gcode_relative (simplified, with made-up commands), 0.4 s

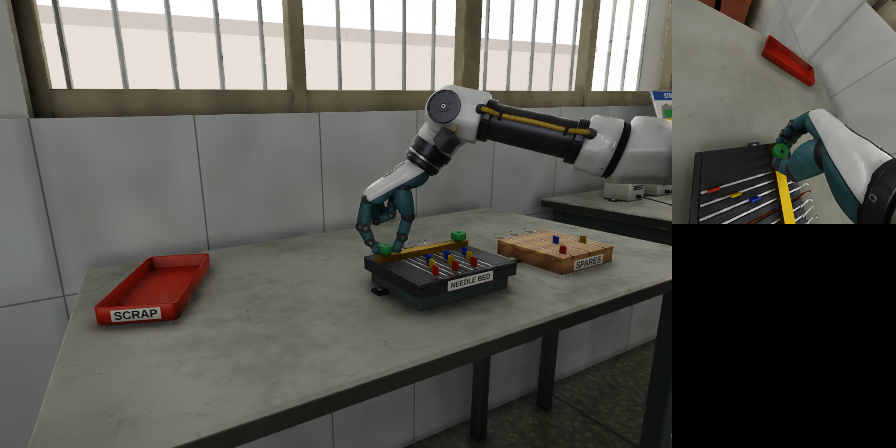R 495 -317 75, 0 -1 -100, 95 31 -1, 17, tips 16 31 125, 23 64 125, 6 63 126, -10 41 57, -21 40 52. Base. Camera 247 289 267, 48 -85 -23, -87 -48 -4

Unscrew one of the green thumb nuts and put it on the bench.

G91 G1 X0.0 Y0.0 Z0.0 A0.0 B0.1 C44.6 S3.0
M100 (thumb) -1.3 -0.5 0.8
M100 (little) -0.4 0.8 -1.0
